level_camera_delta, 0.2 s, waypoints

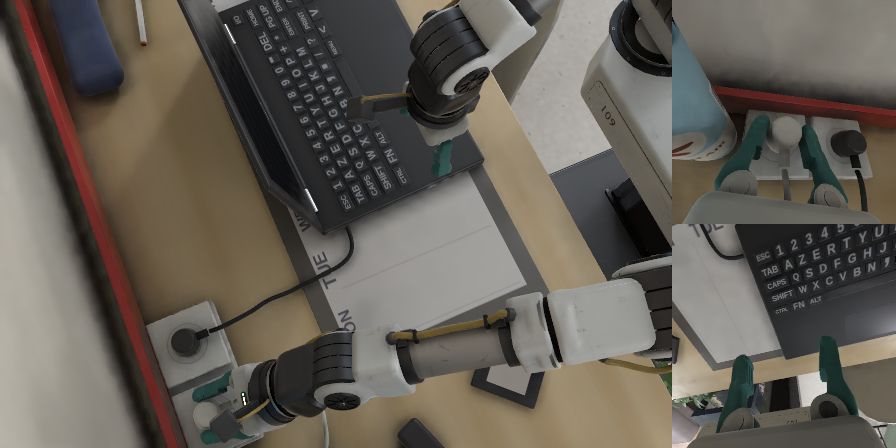R 114 761 339, 0 100 0, -40 0 92, 72. L -138 826 18, -78 59 -21, -26 0 96, 31. Camera 1650, 1 96 29, 100 -1 0

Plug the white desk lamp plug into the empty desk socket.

R500499500500500500500 L500505499501501500491
